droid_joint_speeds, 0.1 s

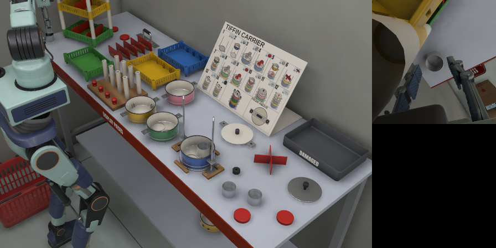R joints -66 64 -7 49 7 67 76, 329 606 77, 0 1 -100, -27 -96 -1, 58. Torso joints 406. Base. Camera -351 -1339 1011, 49 61 -63, 78 -63 0

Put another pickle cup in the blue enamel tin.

[0.00, 0.07, 0.00, 0.01, 0.00, -0.07, 0.00, 0.58, 0.000, 0.000, 0.000, 0.00]
